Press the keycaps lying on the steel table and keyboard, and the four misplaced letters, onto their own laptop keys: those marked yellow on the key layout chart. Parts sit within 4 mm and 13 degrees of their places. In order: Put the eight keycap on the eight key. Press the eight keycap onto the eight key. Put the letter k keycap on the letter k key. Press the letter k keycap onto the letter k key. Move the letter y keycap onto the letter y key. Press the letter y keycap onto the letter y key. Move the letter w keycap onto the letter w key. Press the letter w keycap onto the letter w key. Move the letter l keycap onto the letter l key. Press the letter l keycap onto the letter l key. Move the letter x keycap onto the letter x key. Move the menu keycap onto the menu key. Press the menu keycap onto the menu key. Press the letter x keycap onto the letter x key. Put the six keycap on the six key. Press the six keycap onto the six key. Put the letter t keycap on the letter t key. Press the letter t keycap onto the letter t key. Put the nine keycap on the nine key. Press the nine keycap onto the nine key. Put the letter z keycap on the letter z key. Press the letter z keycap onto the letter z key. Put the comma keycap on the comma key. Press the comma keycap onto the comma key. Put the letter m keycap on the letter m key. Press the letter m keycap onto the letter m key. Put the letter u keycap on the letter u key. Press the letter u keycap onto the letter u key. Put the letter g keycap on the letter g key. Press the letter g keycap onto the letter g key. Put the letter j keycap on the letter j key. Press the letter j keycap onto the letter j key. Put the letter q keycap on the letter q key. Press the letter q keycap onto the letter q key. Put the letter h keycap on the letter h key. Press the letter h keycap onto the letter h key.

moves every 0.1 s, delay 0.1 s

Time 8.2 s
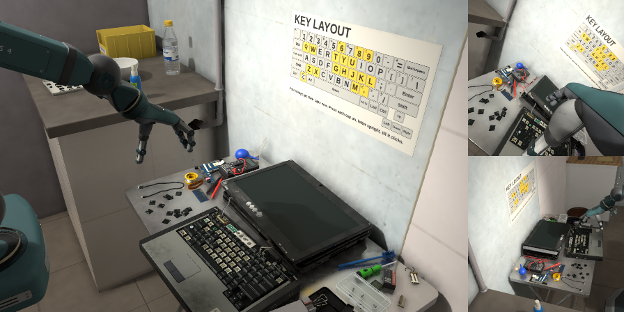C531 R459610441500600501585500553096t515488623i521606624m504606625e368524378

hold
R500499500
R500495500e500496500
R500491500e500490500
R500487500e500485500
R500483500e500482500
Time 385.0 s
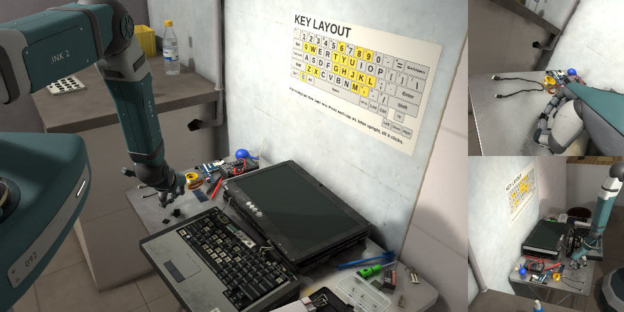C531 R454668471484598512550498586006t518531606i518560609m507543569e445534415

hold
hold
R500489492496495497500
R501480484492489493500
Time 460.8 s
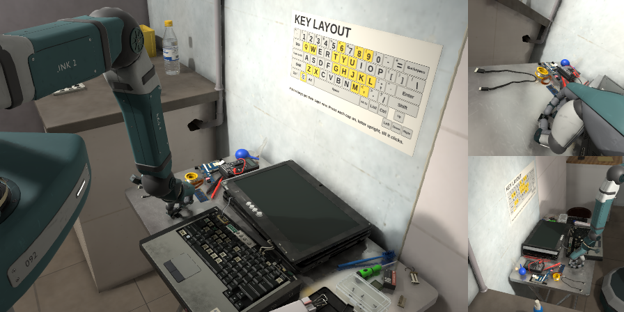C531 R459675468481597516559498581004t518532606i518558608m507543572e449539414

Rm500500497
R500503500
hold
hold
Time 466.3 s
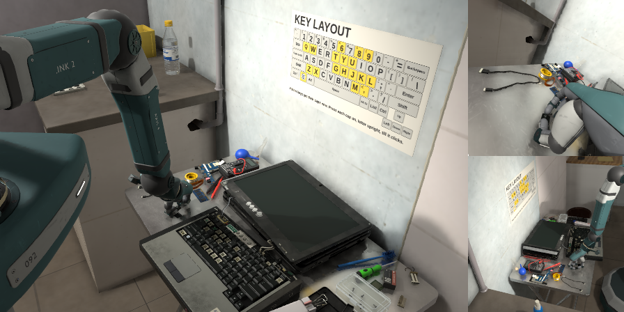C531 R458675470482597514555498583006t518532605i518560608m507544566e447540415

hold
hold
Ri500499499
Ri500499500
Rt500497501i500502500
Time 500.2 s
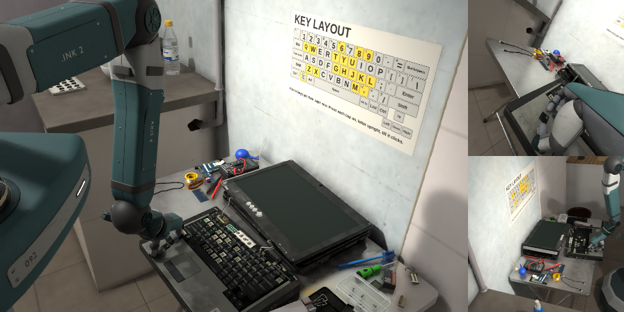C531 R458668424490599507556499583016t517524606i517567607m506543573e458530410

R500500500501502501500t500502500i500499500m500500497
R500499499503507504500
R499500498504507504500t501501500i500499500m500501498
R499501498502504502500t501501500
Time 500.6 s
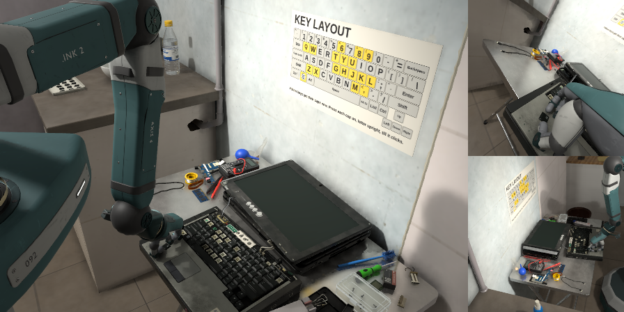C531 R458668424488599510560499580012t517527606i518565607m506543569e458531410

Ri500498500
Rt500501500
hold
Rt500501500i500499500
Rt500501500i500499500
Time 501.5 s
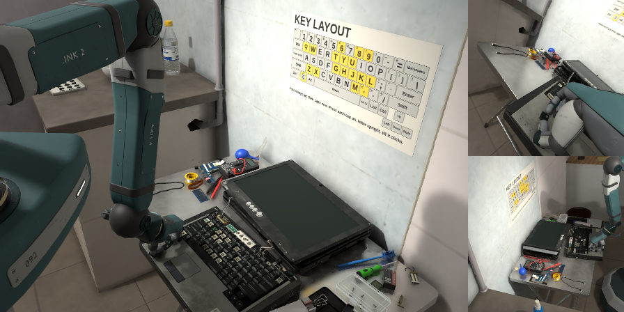C531 R458668423487598512562499578009t517529605i518562607m506544568e458531410

R500480500t500501500i500499500
R500482500t500504501i500496501m500499507
R500491500
Rt500504501i500496501
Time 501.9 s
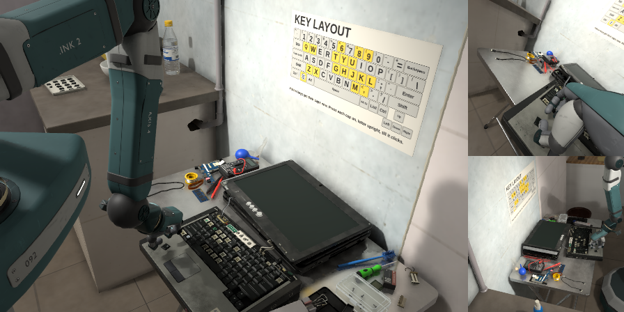C531 R458661423487598512562499578006t517531606i518561607m506544569e458524409

Rt500503500i500495500
Rt500503500i501495500
Rt500499500i501494499
R500498500t500499500i500499499m500501500
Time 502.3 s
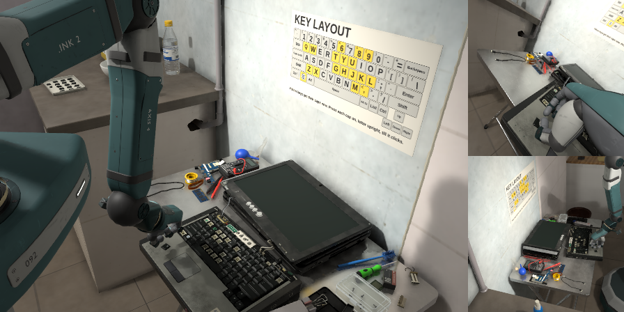C531 R458661423487598512562499578000t517535606i519555608m506543574e458524409

R500496501t500501499i500498499m500500498
Rt500504500i500498500m500501500
Rt500505500
Rt500504500m500500501
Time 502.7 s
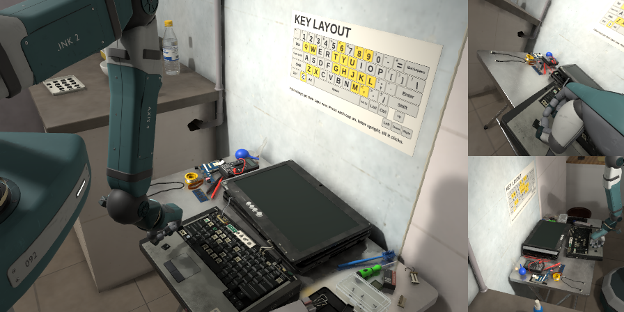C531 R458660424487598512562499578000t517536606i519552607m506543573e458523409

Rt500504500
R501500499t500496500i499508500
R506500494501503501500t500488500i498516499
R511500490502506501500t500487501
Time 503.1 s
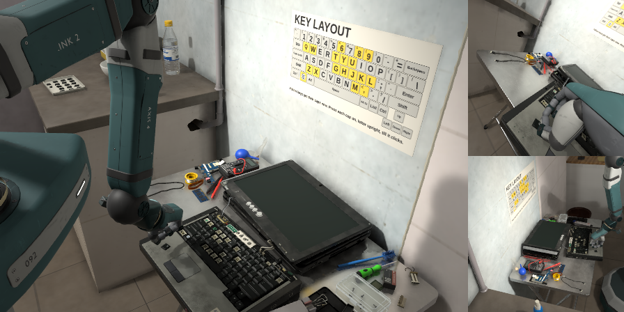C531 R458660423487598512563499578000t517538606i519555608m507543574e458523409

R508500493501505501500t500490501
R503501497t500496500
hold
hold
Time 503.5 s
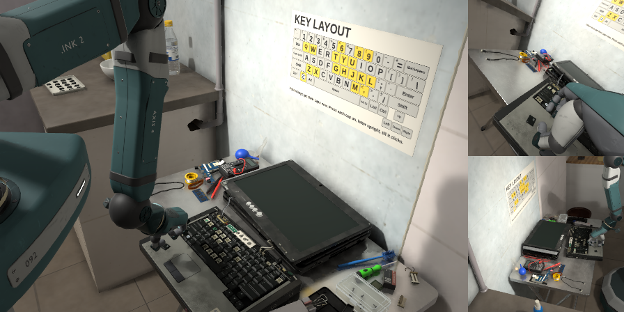C531 R461660421486598514567499574014t517526607i517568607m507543574e461524407

hold
R496507503500498500500
R492514506500497500500
R492515506500497500500
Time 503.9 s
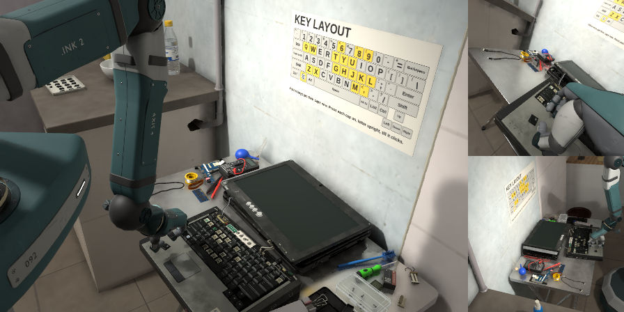C531 R460662422486598514566499575014t517526607i517568607m506543574e460525408

R494513504
R497510502
R499507500
R500504500
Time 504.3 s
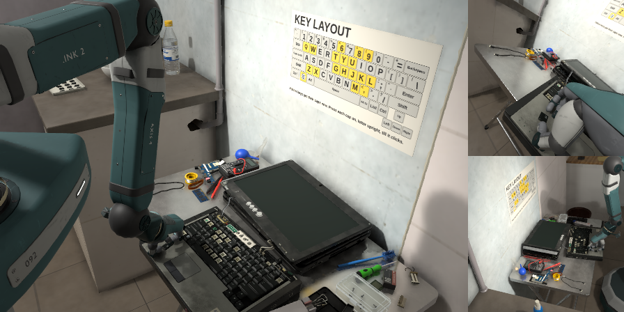C531 R458668423485598514564499576014t517526607i517568607m506543574e458531410

hold
hold
Rt500505500i500496500
hold
Ri500496500
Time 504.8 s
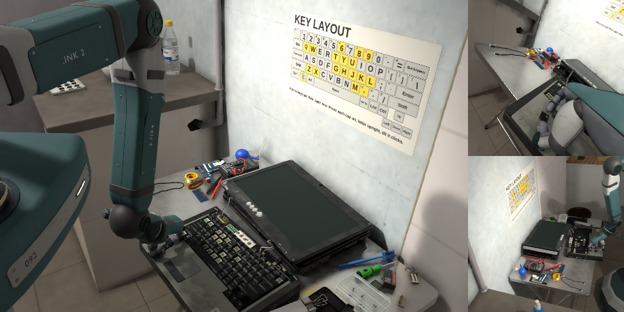C531 R458668423485598514564499576012t517528606i517566607m506543574e458532410

Ri500496500
Ri501496501
Rt500501501i501496501
Rt500502501i501495500
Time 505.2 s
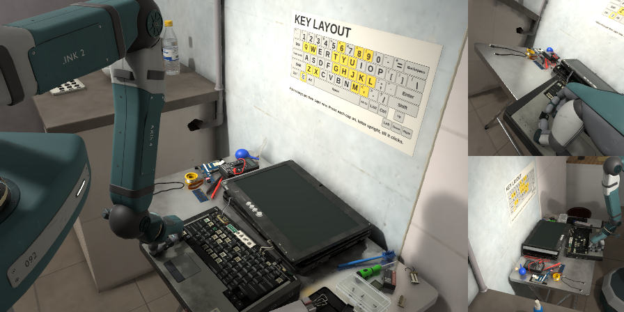C531 R458668423485598514564499576006t518532606i518561608m507543574e458532410

Rt500501501i500499500
Rt500501499i500498498m500500499
Rm500500497
Rt500502499i500496499
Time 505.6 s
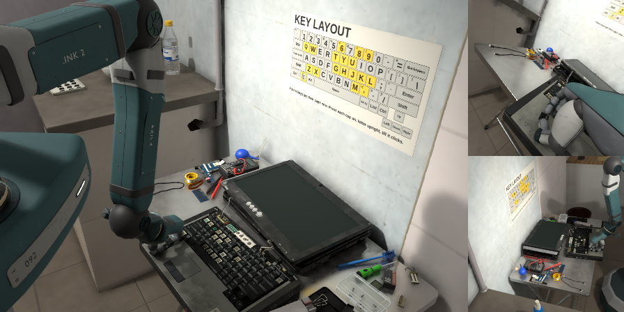C531 R458668423485598514564499576005t518532606i518560608m507543574e458532410

Rm500500497
Rm500500497
hold
hold
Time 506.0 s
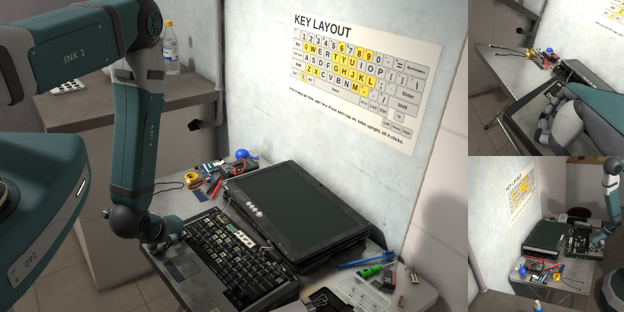C531 R458668423486598514564499576005t518532606i518560608m507544570e458532410

hold
R500501499500500500500
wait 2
R500498500
R500493500
R500485499
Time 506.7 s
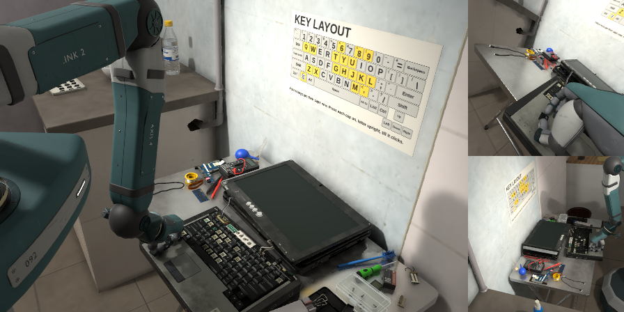C531 R458667423486598514564499577005t518532607i518560609m507543569e458531410

R500479499
R500485500
R500495500
hold
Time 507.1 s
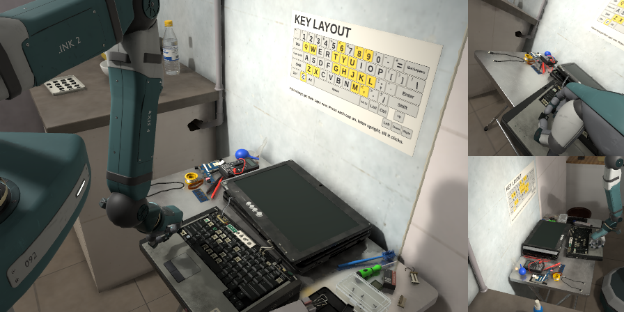C531 R458661423486598514564499576005t518532607i518560609m507543569e458524409

hold
R500500501496494497500
R499500501493488494500
R499500501492486493500
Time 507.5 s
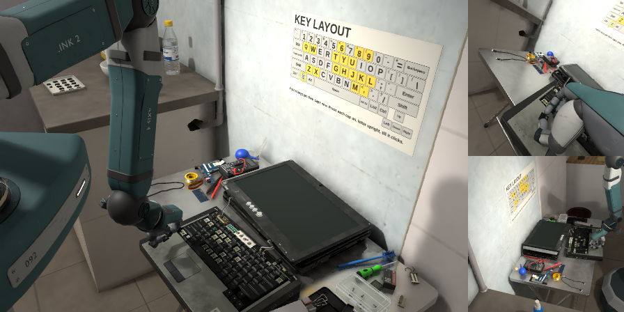C531 R458661423488599509559500580005t518532607i518560609m507543569e458523409

R500500501491486494500
R499500501491486494500
R499499501492485494500
R499499502492485494500
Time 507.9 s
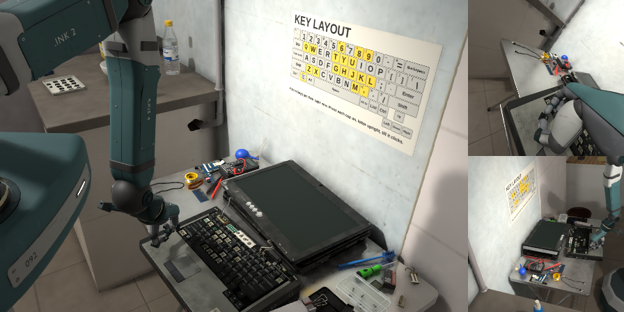C531 R458661423498600495541506591005t518532607i518560609m507543569e456520409

R499500502492485495500
R500500501492485495500
R500500501492485495500
R499500501493485495500
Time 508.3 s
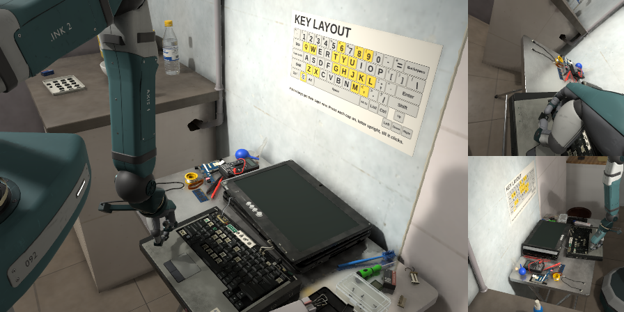C531 R458661423509598483520515597005t518532607i518560609m507543569e454517409

R499500501493485495500
R499500501492485496500
R499500501492485496500
R499500502493484496500
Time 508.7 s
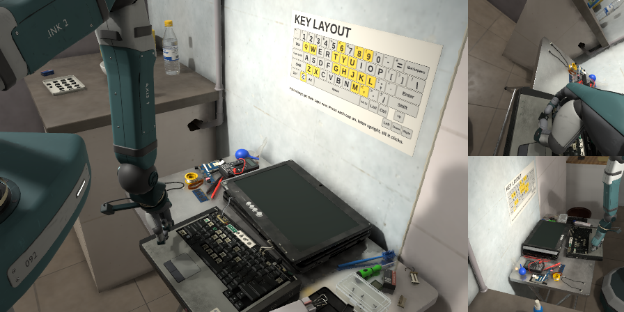C531 R459661423520595475499525597005t518532607i518560609m507543569e452515409

R499500502494484496500
R499500501494484497500
R499500501493484497500
R499500501493484497500
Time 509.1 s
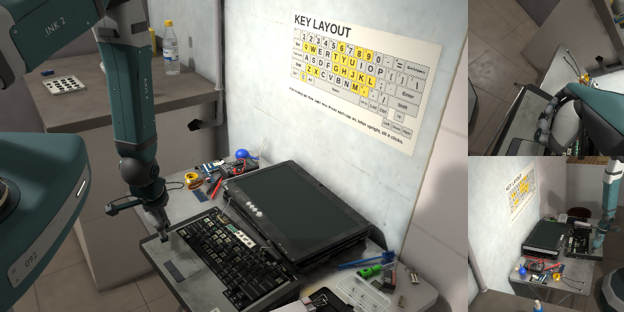C531 R459661424533590473477536591005t518532607i518560609m507543569e451514409

R499501501494484497500
R499501501494484497500
R499501500494484498500
R499501501494484498500
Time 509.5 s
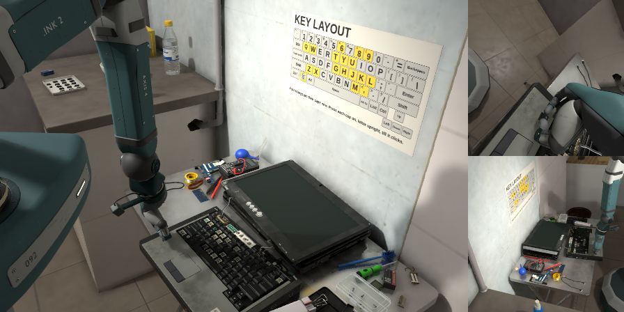C531 R459661424543586473458545578005t518532607i518560609m507543569e449514410

R499501501494484498500
R499501500494484498500
R499502501494484499500
R499505501496489499500
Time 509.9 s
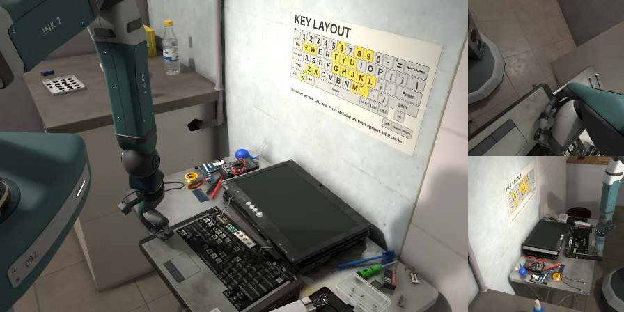C531 R459662425552583478441553561005t518532607i518560609m507543569e447515411

R500507500498495500500
R500505500499498500500
hold
hold
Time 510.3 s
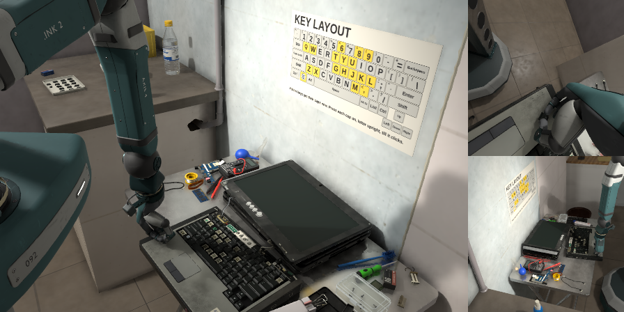C531 R459664425554582479437555554005t518532607i518560609m507543569e447517411

Rt499501499i500497498m500500499
Ri500499500m500500499
Rt500499500i500501500m500500501
Rt500496501i499503500m500500501
Rt500494501i499506499
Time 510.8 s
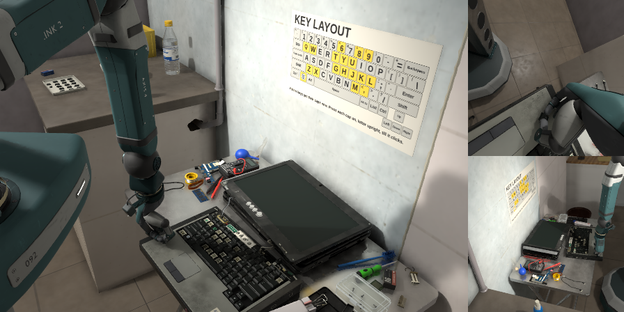C531 R459664425554582479437555554005t517532607i518560609m507543568e447517412

Rt500493501i499511499m500500502
Rt500496500i499511499m500500503
Rt500498499i499510500m500500504
Ri499508500
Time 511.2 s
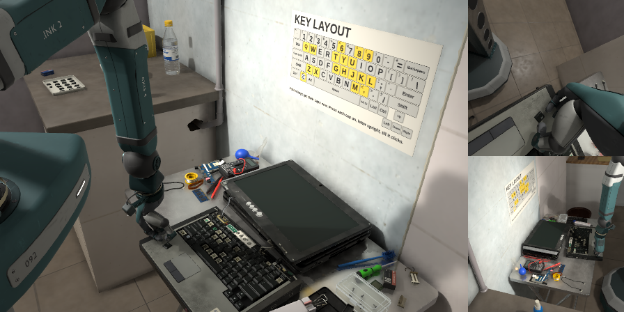C531 R458663425554582479437555555015t517525608i517567607m507543571e447517411

Ri499507501
hold
Ri499505502m500500501
R502501499
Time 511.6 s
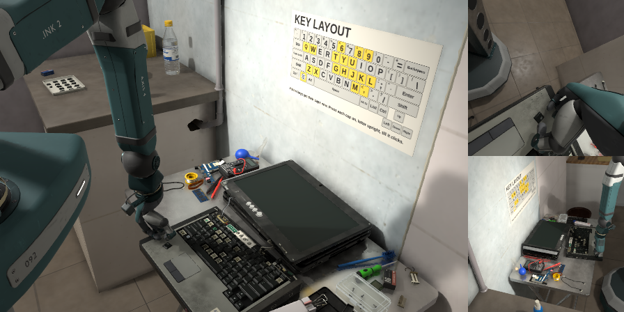C531 R458663425554582480437555555018t517524607i517570606m507543573e446517412

R503496498i499503502
R503490498i500502502
R502491499i500497501
Ri501495500
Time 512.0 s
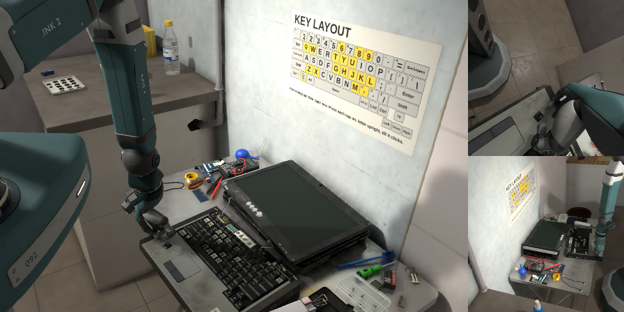C531 R458661425554582479437555555020t517524606i516574608m507543574e447515411

R501500500i501496499
hold
R500500500501502500500i500499499
R501500499504511501500t499501499i500497499m500500499
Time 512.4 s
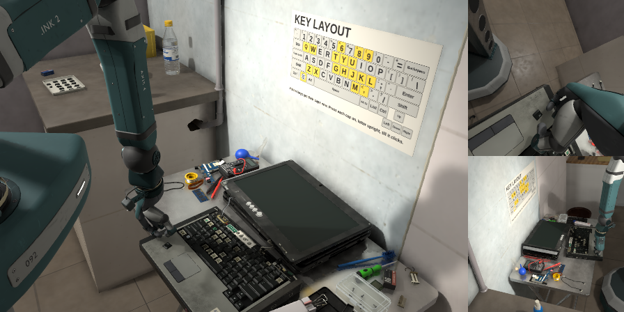C531 R459660425554582479437555554018t517524606i517570608m507543574e447514411

R503499498508521502500t500502500i500498500m499500500
R504499498510526503500t500501500i500498500m500500499
R503499498510526503500i500500501m500500501
R503499498510526504500
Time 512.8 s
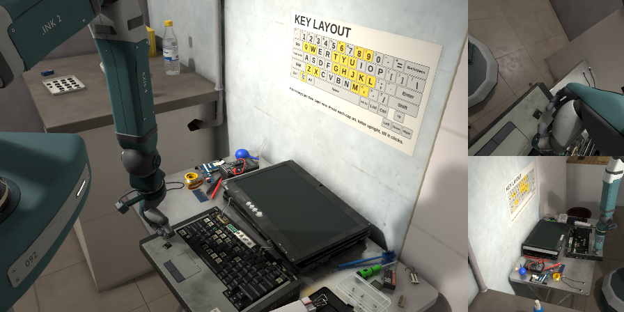C531 R459660424546585474453548575015t517525606i517568608m506543574e449513410

R503500497510526505500
R504500497511525505500
R503499497511525505500
R503499498511525506500
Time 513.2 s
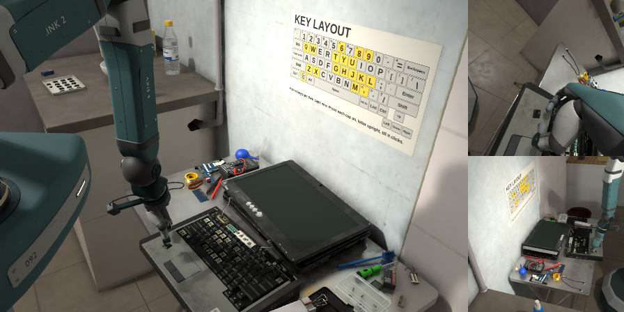C531 R460660423529592473485532593015t517526606i517568608m506543575e452514409

R503500497511525507500
R503500497512524507500
R504500497513524507500
R504500497513524508500
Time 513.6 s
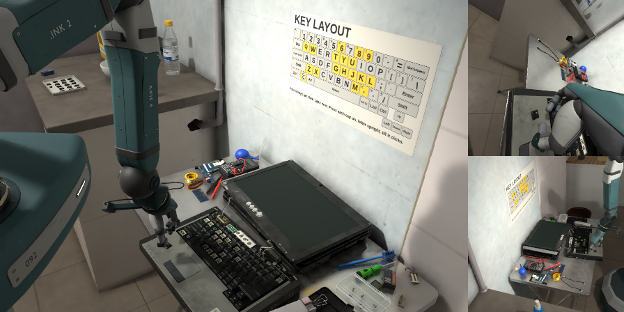C531 R460660423510598482519516597015t517526606i517568608m506543575e455516408

R503500497513523509500
R503500497514523509500
R503500497513521509500
R502500498508512505500
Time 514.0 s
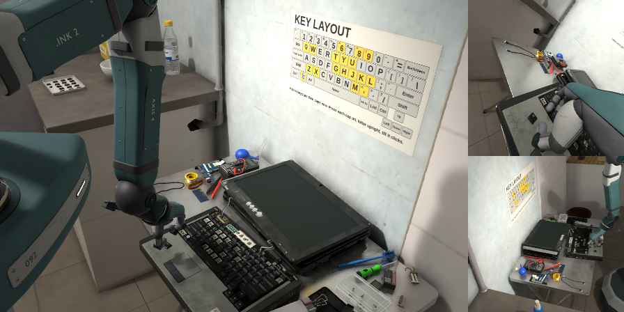C531 R461660422494600502552502586015t517526606i517568608m506543575e459520408

R501500499503504501500
hold
hold
hold
R497507503500500501500
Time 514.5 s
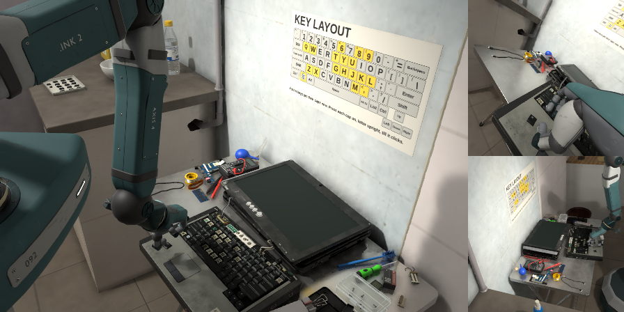C531 R461660422490599510561498579015t517526606i517568608m506543575e460523407

R494515506501500502500
R494516505
R495513503
R497510501i500500499
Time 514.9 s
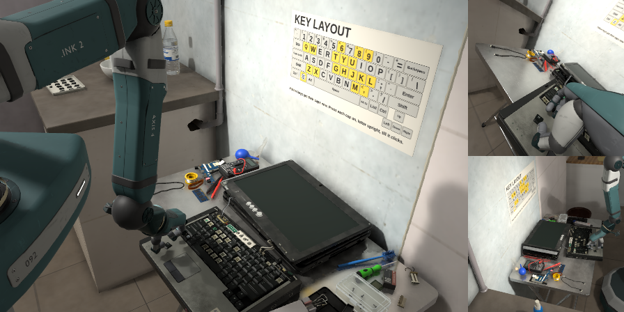C531 R460665424488599511561499579015t517526606i517568608m506543575e459528409

R499507501
R500504500
hold
Rt500500501
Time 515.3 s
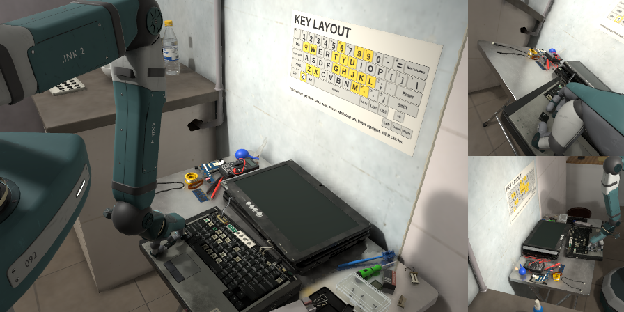C531 R459668424488599511561499579015t517526606i517568607m506543575e458531410

hold
Rt500505501i500496501
hold
Ri500495500
Ri501495500
Ri501495500
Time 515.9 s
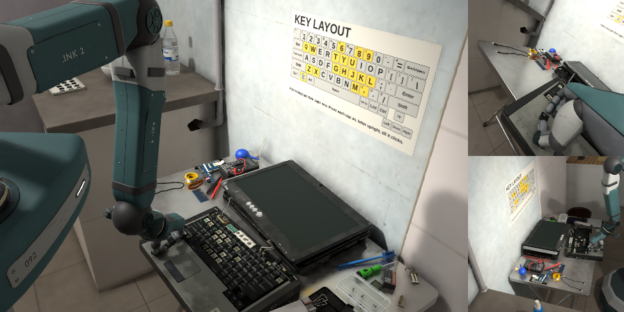C531 R459668424488599511561499579009t518529606i517564608m506543575e458531410

Rt500502500i501495500
Rt500503500i500495500
Rt500501500i500499500
R500502500500500500500t500501499i500498498m500500498
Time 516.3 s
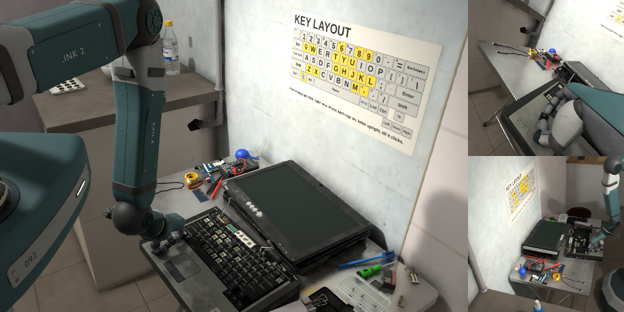C531 R459668424488599511561499579006t518531606i518560608m506543575e458531410

Rm500500497
hold
Rm500500497
R500501500
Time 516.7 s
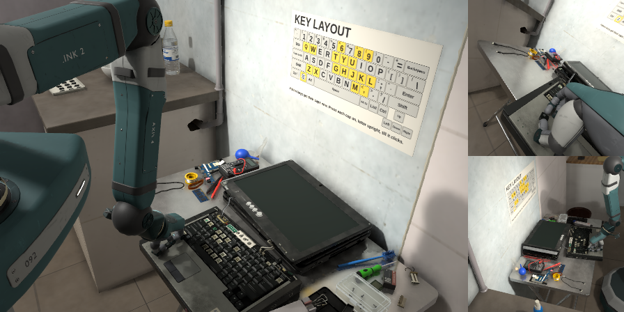C531 R459668424488599511561499579006t518531606i518560608m507543572e458531410

R500498500m500500497
R500493500
R500484500
R500479500
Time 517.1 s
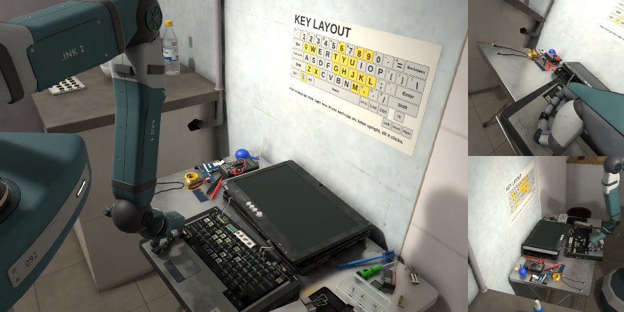C531 R459666424488599511561499579006t518531606i518560608m507543569e458529410

R500485500
hold
hold
hold
R523500496500506500500
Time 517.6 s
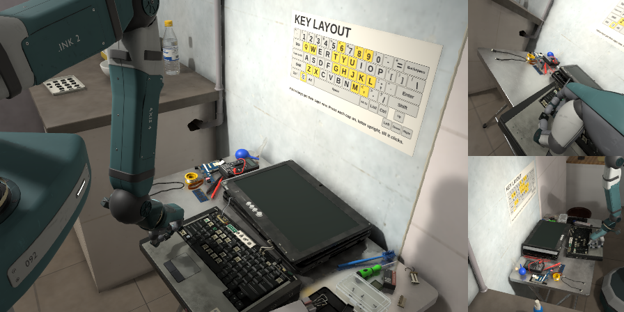C531 R459661424488599511561499579006t518531606i518560608m507543569e458523409

R546500491500512500500
R554500489500514500500
R554501489500513499500
R553506489499511499500
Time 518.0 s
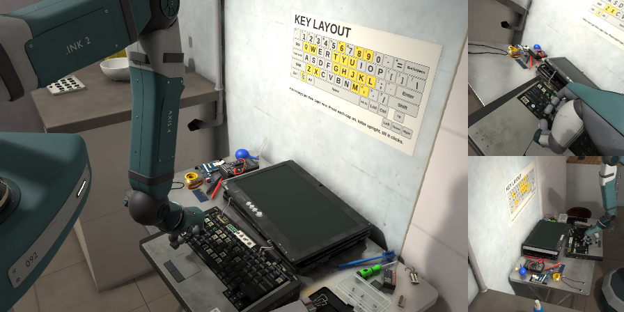C531 R474661422489599512572499570006t518531606i518560608m507543569e468523403

R549512489499510499500
R531509492
R511503496500502499500
hold
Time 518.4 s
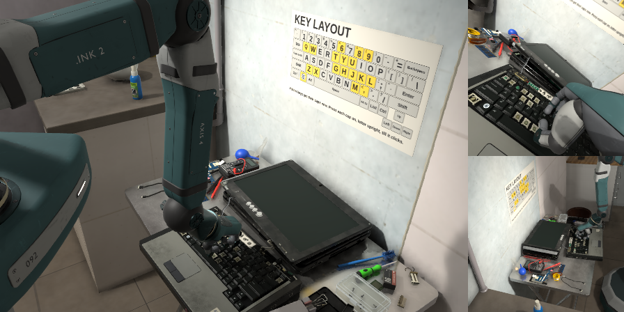C531 R493665418492599513581499559006t518531606i518560608m507543569e479525395

hold
hold
hold
hold
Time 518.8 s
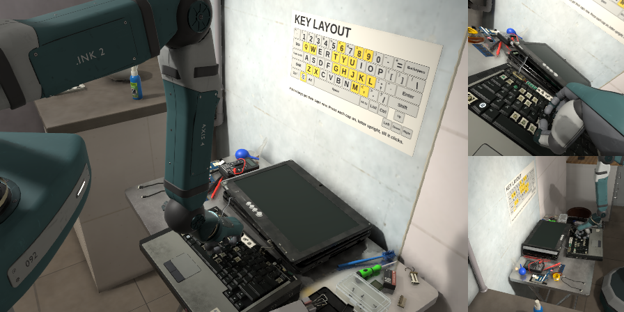C531 R493665418493599513581498559006t518531606i518560608m507543569e479526395

R500503499498497499500
R499506499497495498500
R499506499
R500504499499499500500
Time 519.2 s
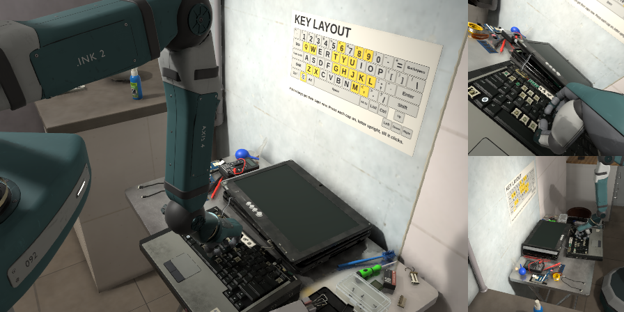C531 R493666417494599510578498562006t518531606i518560608m507543569e479527395

R500502499
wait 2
R499500500
hold
R499500500
